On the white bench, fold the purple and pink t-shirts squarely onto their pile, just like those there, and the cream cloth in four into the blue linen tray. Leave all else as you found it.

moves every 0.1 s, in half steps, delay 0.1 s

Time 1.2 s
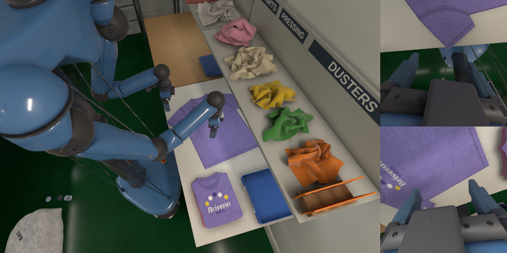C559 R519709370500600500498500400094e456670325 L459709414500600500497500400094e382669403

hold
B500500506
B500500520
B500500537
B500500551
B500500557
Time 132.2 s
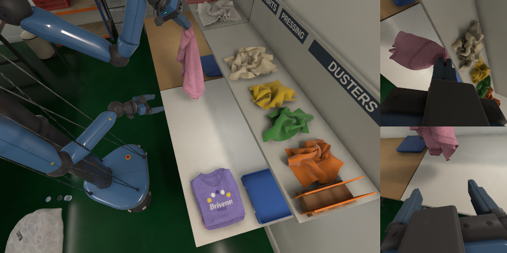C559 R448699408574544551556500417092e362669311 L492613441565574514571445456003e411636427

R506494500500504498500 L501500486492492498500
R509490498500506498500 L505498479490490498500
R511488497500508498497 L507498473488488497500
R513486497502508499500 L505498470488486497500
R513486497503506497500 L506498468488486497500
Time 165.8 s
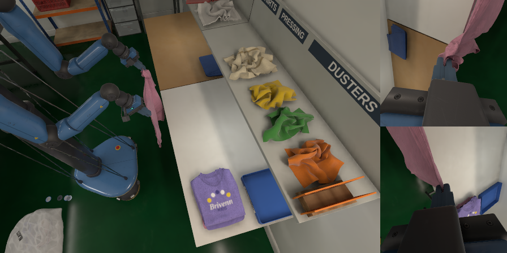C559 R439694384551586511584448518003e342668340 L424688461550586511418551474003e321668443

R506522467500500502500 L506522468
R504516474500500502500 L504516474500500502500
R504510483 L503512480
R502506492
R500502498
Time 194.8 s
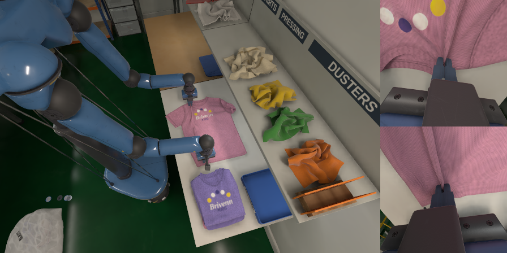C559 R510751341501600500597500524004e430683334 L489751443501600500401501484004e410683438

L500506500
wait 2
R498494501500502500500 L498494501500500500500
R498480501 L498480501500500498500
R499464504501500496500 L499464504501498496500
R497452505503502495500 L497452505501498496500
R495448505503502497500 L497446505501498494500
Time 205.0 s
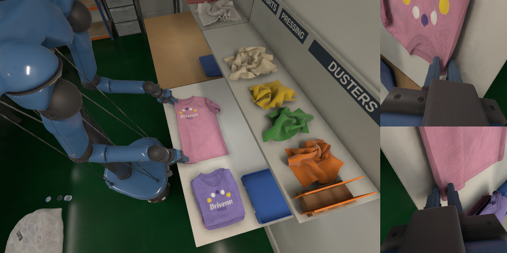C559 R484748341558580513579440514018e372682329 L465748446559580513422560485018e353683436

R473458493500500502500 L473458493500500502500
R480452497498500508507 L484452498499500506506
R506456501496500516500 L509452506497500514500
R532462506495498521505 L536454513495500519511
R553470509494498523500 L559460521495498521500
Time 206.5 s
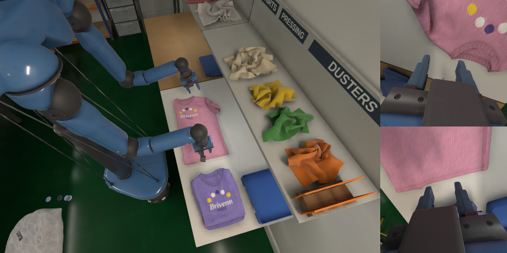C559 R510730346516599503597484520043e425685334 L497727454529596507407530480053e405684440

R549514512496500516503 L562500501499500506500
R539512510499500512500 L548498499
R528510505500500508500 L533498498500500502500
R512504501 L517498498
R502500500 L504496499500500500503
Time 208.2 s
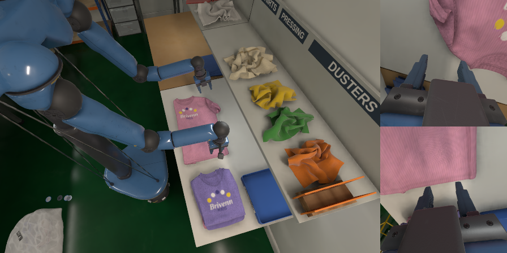C559 R525735350499600501598500521046e446676338 L516727454523597505405524480061e423677442

R498542500e500544500 L500540500e498544500
R500536500e500540500 L500536500e500540500
R500524500e500528500 L500524500e500528500
R500508500
L500500500
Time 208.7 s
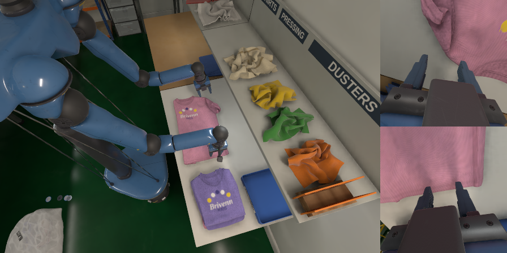C559 R525744350499600500598501521046e446686338 L516737454523597505405524480061e423687442

hold
hold
hold
L500498498499492498497
L501496494495484497500
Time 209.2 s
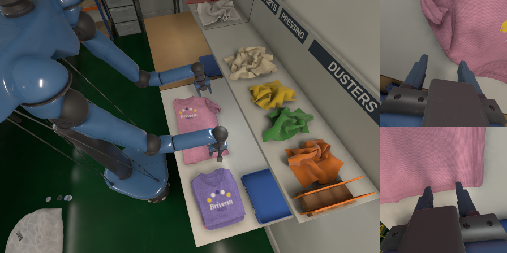C559 R525744350499600501598500521046e446686338 L516737454523597505405524480061e423687442

L502496490493476496500
L505494489491470494500
L507494487491468494495
L510496486491468494492
L514496485491468494500
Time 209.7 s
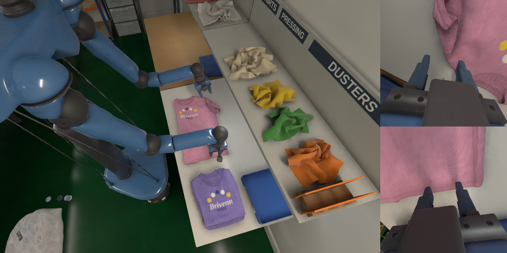C559 R525744350499600501598500521046e446686338 L517736451526596505414526456053e422687441

L515496483491466494500
L517496482491466494500
L517498482491468494495
L517500482491468494500
L519500482491468494497
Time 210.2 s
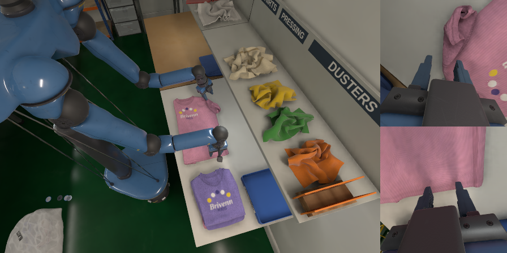C559 R525744350499600500598500521046e446686338 L521735447530595506434525429045e424687439

L521498483491468494500
L521498481489468493500
L527502476489468493500
L533508473489468493500
L536512478489468493500
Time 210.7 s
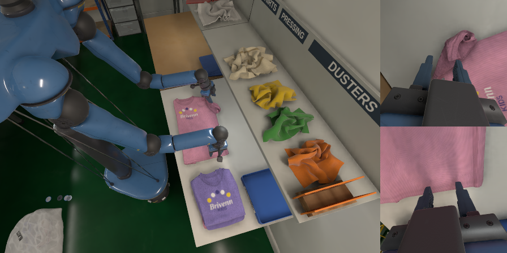C559 R525744350499600500598500521046e446686338 L527735441534594507461521410042e427685437

L531518483489472493500
L520526493493484494500
L510534500499494498500
L504532501
L500526500
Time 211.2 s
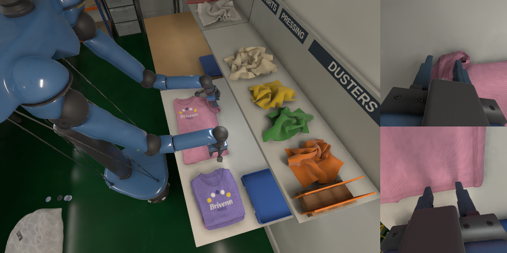C559 R525745350499600501598500521046e446686338 L534741437537593507481516403042e433681435

L500516500
L500504500
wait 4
L500500500500500500478
hold
hold
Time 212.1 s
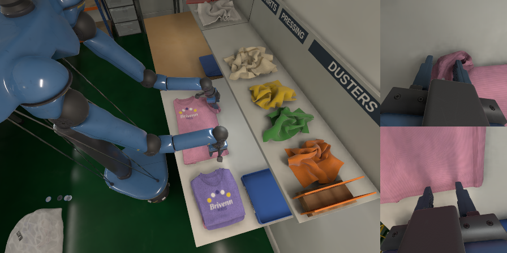C559 R525744350499600501598500521046e446686338 L535746437537593508481516403042e434680435

hold
hold
hold
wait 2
L498500500500500500490
L498498500500500500490
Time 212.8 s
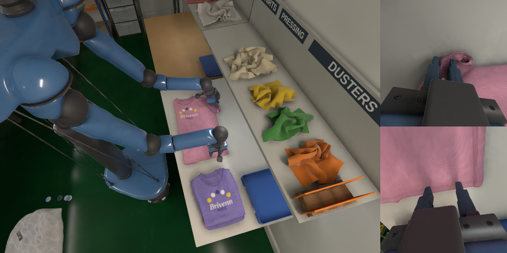C559 R525744350499600501598500521046e446686338 L535746437537593508481516403020e434680435

L500498500500500500490
L500500500500500500495
L500500500500500500495
L500500500500500500495
hold
hold
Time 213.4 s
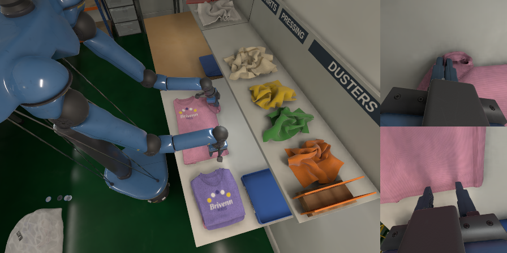C559 R525744350499600501598500521046e446686338 L535746437537593508481516403005e434680435

hold
hold
L498498500500500500490
hold
L500500500
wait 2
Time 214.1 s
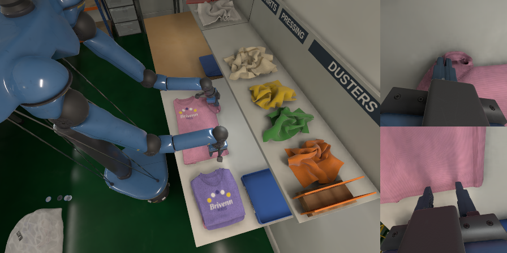C559 R525744350499600501598500521046e446686338 L535746437537593508481516403003e434680435

L503496505500500498500
L510490509
L516488512501500496500
L521488516501500494500
L522492518502500492500
L525494516500498490500
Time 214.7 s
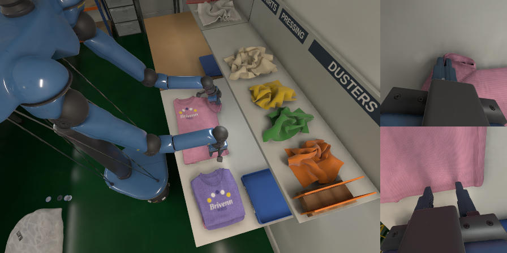C559 R525744350499600501598500521046e446686338 L538744440540591508481517403003e435679436

L525498515499494489500
L527500515499492487500
L525502515499494487500
L521502514499494489500
L516502510500494492500
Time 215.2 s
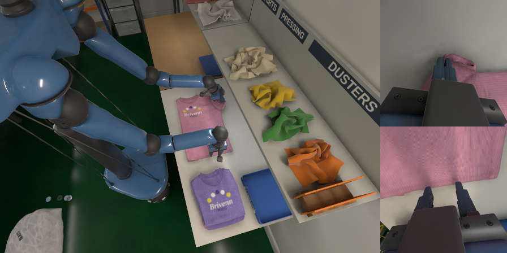C559 R525744350499600501598500521046e446686338 L545744444548587510487518402003e438677437

L513504507500496494500
hold
hold
hold
hold
hold
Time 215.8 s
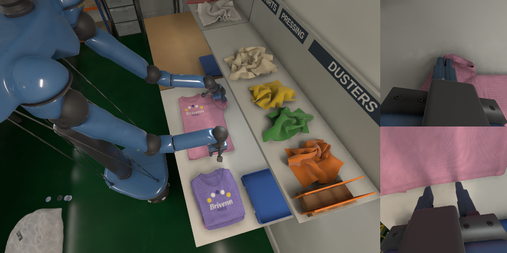C559 R525744350499600501598500521046e446686338 L548744445552585511491518402003e440676438

L500498500500500500526
hold
hold
L500500500
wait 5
L494484499
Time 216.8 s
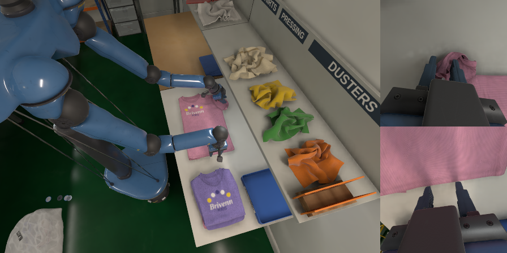C559 R525744350499600501598500521046e446686338 L548744445552585511491518402029e440676438

L488468497
L484458496
L483454496502502500503
L483466496506510501500
L486484499511520505504
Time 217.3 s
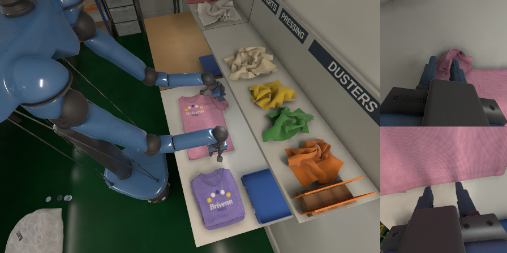C559 R525744350499600501598500521046e446686338 L545736445552585511490518402029e435680437

R500500500 L490490500515526506500
L489492501515528506506
L487496501517530506500
L487494503517530506503
L489494503517530506500
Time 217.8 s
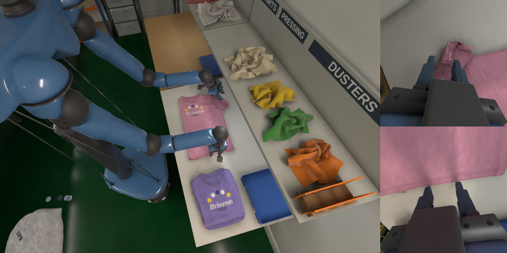C559 R525745350499600501598500521046e446686338 L541733445550586510466530411035e432682438

L491496504517530506500
L491498504517530506500
L490498506517532506504
L492498506515532506500
L494498507515530506500
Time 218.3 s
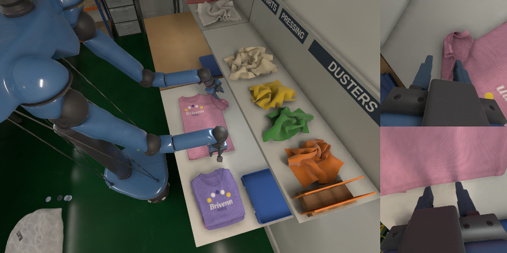C559 R525745350499600501598500521046e446686338 L539732446548587510443540429042e430683438

L494498509515526506500
L496498509513524505500
L496498507511518505500
L499498506508512502503
L500500502504508501500
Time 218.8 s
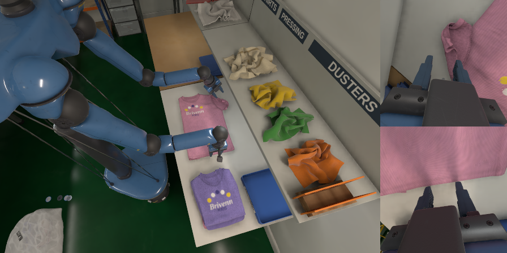C559 R525745350499600501598500521046e446686338 L537731448546588509424545453042e430683439

hold
hold
hold
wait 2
R500496515500508498500 L500500500498496500500
R502492532501516494495 L500500500498494500497
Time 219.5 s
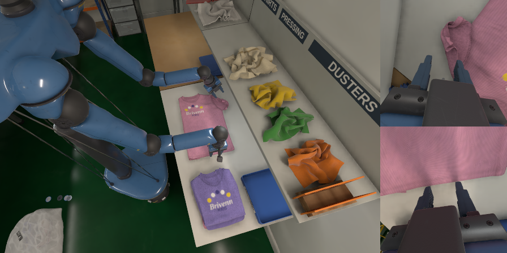C559 R525745350499600501598500521046e446686338 L537731448546588509422545457045e431683439

R504490549504522493500 L502502500496492499500
R505488563504530491492 L502502500494488499500
R506488565505532489500 L502502500494488499500
R507490564507532489497 L504502499494488499500
R505490561507534489500 L504502499492488498500
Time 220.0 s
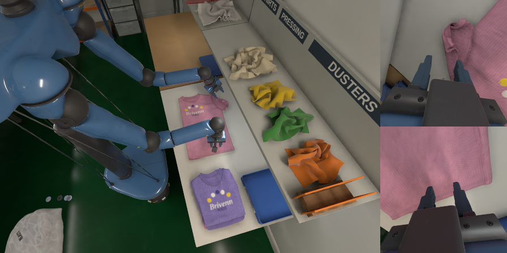C559 R526742363508600503600492497038e444686342 L538732448546588510427544448045e431682439

R505492561507532489496 L502502499492488498500
R504496559507532489500 L502502500494486499500
R503496554506532491500 L502502500494488499497
R502498552508532492500 L502502499494488499500
R503500552510532492496 L502502499494488499500
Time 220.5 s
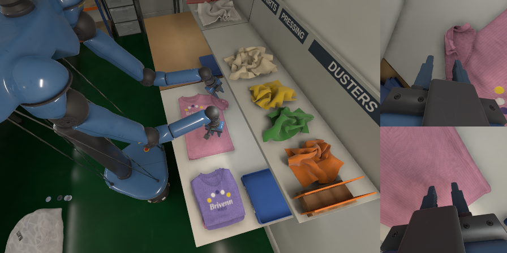C559 R528740380518598504593484466031e443686347 L539733448546588510434541437039e432682439

R502502548510532494500 L502502499494490499500
R502502548512532495500 L500504498494490499500
R501504546512532495500 L500504498494490499500
R501506546512532495497 L500504498496490499497
R501508546511532497500 L502502499496490499497
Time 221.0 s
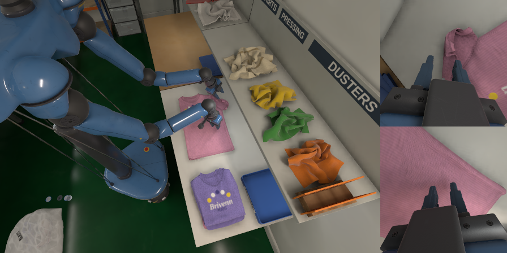C559 R529741392525596507578484440027e443685352 L539734448546588510441538429039e432681439

R502508542512532495500 L502502499494492499500
R502510540512532495500 L502502499494490499500
R501512539512532495497 L500504498494490499500
R500512535512530495500 L501504496496492499500
R499512529509526496500 L500502498496492499500
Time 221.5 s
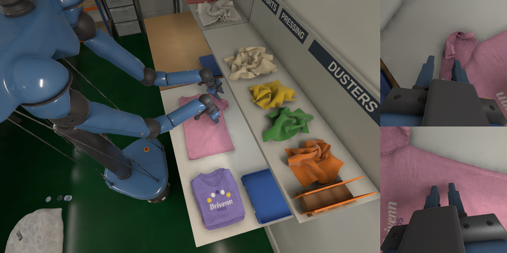C559 R530744404532594508555488417021e443683358 L540735447546588510449535422036e433681439

R501510521507520498500 L500500498496494499500
R500506515507514498500 L500500498498496500500
R498502508 L500500500
R498500501500502500500
R500500500
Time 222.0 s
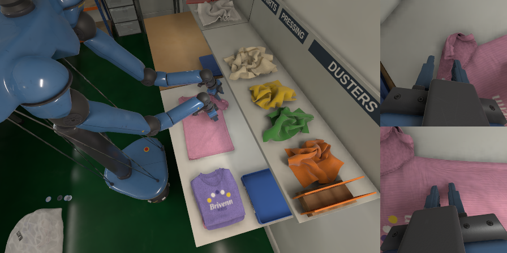C559 R530746411537593508536493407021e444682360 L540736447546588510454533418036e433681438

hold
hold
R500502500502504500500 L502506499
R500504500504508501500 L505514495
R500508498504510501500 L510522494
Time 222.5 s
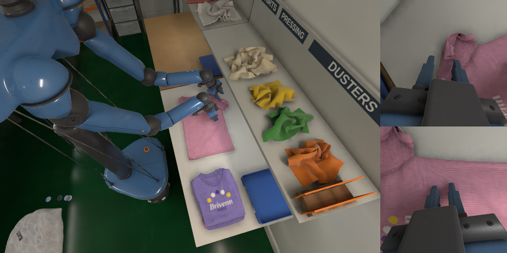C559 R530747411537593507535494407021e444682361 L540736447546588510453533418036e434680438

R500510498506514501500 L512528493
R500510500506514501500 L512528493
R500508500504512499500 L510526494
R498506500504510499497 L507518496
R498506500502506500500 L505512497
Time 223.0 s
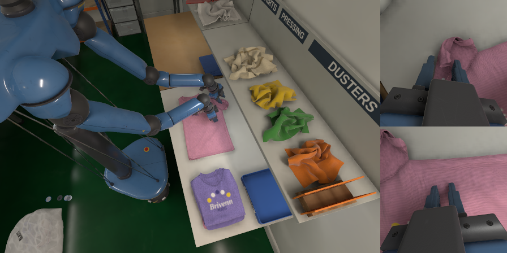C559 R530749411537593507524498403021e444682361 L544743445546588510453533418036e438677438

L503506497
R498506500500500502496
hold
R498506500500500500503
hold
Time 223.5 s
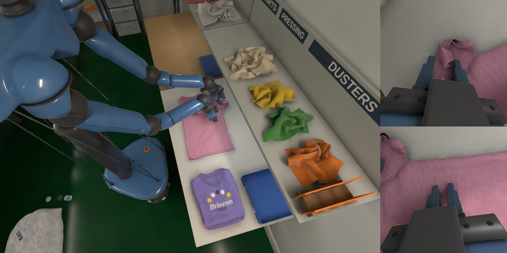C559 R530749411537593507521499402017e444682361 L544745444546588510453533418036e439676438

hold
L500500502500500500481
hold
L502500500
hold
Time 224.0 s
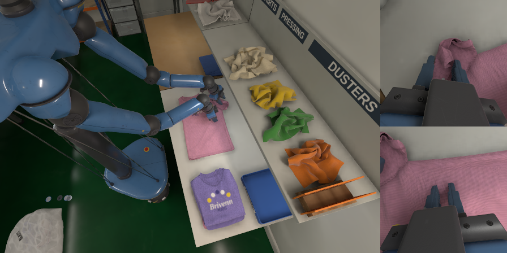C559 R530749411537592507521500402020e444682361 L544745445546588510453533418036e439676438

hold
hold
L500500500500500500491
L500500500500500500491
L500500500500500500495
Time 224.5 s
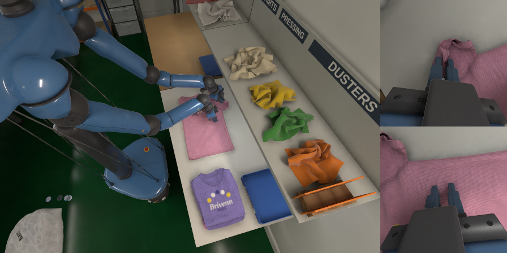C559 R530749411537592507521500402020e444682361 L544745445546588510454533418007e439676438

hold
hold
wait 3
L500494506500500498500
L503488513501500496500
L508484518500500494500
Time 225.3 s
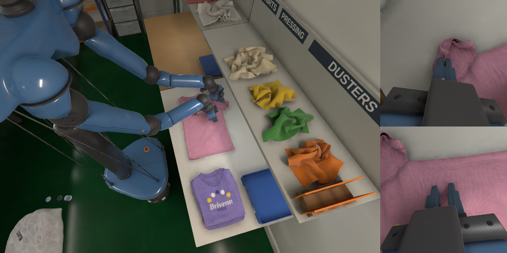C559 R530749411537592507521500402020e444682361 L544745445547588510454534418003e439677438

L511482521500500490500
L511486521502498490500
L514492520503498488500
L520498517503500486500
L523504516504500484500
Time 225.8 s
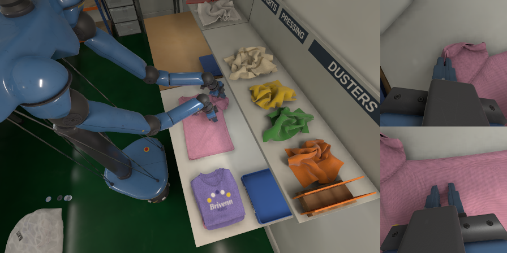C559 R530749411537592507521500402020e444682361 L547741450554583511457539418003e437678440

L523506516504500484500
L521508514503500486500
L518506509503500488500
L513506505502500492500
R499506498 L507504504
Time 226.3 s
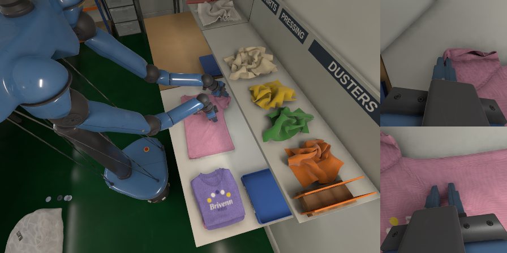C559 R530749411537592508521500402020e444682361 L553742454564576513462546420003e438677441

hold
hold
hold
L502506499
L505510497
L507512498
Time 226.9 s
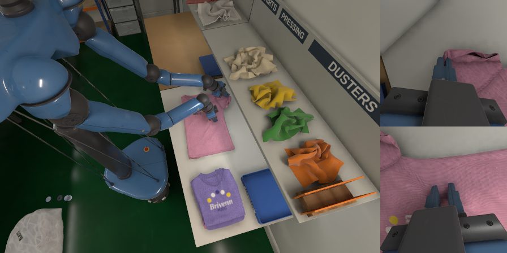C559 R530749411537592508521500402020e444682361 L554744454565575513463547420003e439676441

L505512497500500498500
L503506497
L502502499
hold
hold
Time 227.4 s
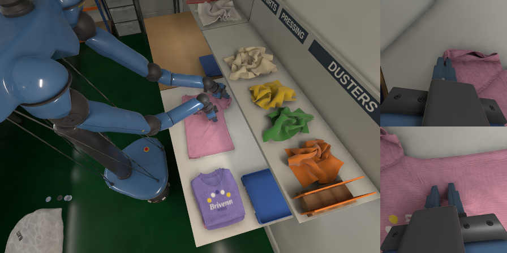C559 R530749411537592508521500402020e444682361 L555746453566574513463547420003e441674441

L500500502500500500521
hold
hold
hold
hold
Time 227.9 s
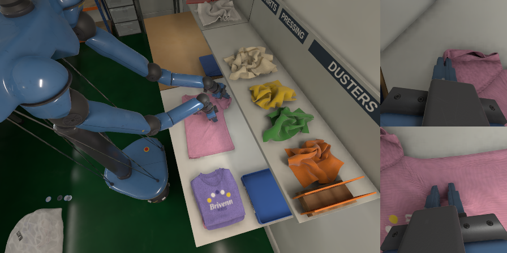C559 R530749411537592508521500402020e444682361 L555746453566574513463547420007e441674441

hold
hold
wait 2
R495488497 L494482499
R489472495500500502505 L486462497
R486458497500498500500 L477450494502500500500
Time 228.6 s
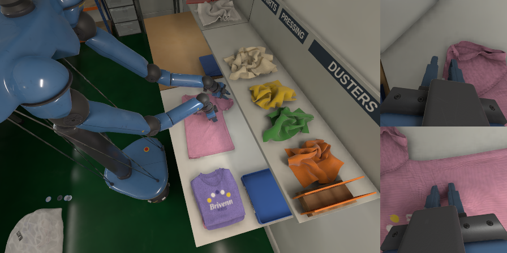C559 R529748411537593507521500402020e443682360 L554743453566574513463547420024e440676441

R484454496498494501506 L469450492501502502503
R488462491493484502500 L468464494504508507500
R494476484491472504500 L470482497507514512506
R498486475488468505500 L473492500507516514500
R502486467488468505504 L473494501506516516500
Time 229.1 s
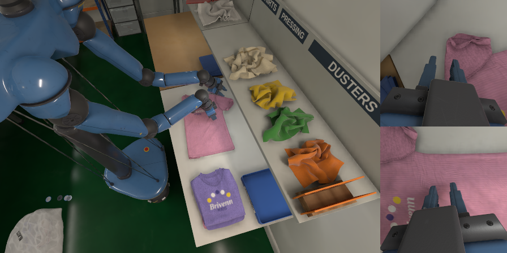C559 R526738408534594508533496406026e441684358 L546734452563577512456548424030e430683440

R501488461488468505500 L472492503507514514500
R503488453488468505500 L472492503509514515505
R504488450488468505500 L470494505509516515500
R507490448489468503504 L472494505507516514503
R507494448489470503500 L472498505506516516500
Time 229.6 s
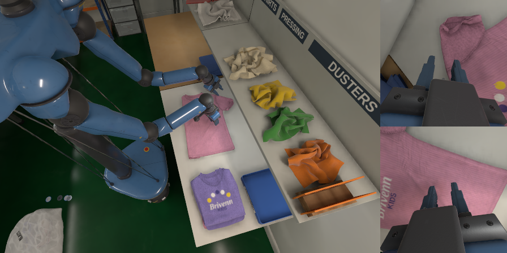C559 R527735395526596507563488423034e442685353 L538732453552585509437545437038e428684441

R505496448488470505500 L472498505506516516500
R504498450488468505500 L472498505507516514500
R504498451490468506504 L472500505507516514503
R501498453492468508500 L474500504507518514500
R499498454492468508500 L475500502505520514500
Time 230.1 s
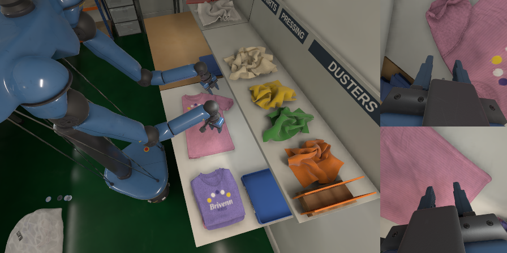C559 R528734381519598505584486447038e443686348 L530731455541591508422539451041e427685442

R499500454494468509500 L473500501503520513500
R499500452494468509504 L472498503503522513500
R498500452494468509500 L474498504504522516500
R498500452494468509500 L475500502504522516504
R498498452494468509500 L473500501505522514500
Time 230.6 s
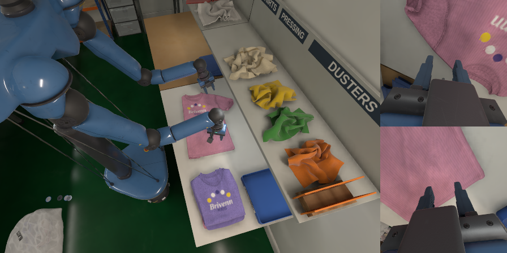C559 R528734368510599503597491477042e446685344 L523731455529595504409529470041e427685443

R498498452496468509503 L473500501503520513500
R497500456496470507500 L477500502503518513500
R496500460494474507500 L481498503503518511500
R498498468495480505500 L483498502502514509500
R499498477497486503500 L487500501502510507500
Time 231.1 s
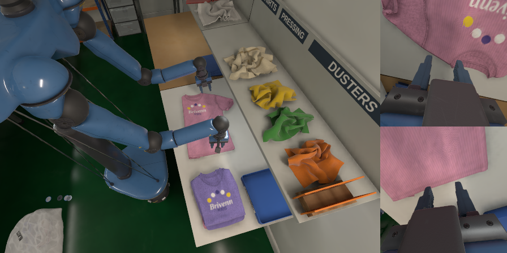C559 R527734356502600501600498505045e448685340 L516731456519598503403519488045e427685443

R499500489500492502500
hold
hold
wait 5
R501508502 L500508502500500502500
R505516505 L501520502499498506500
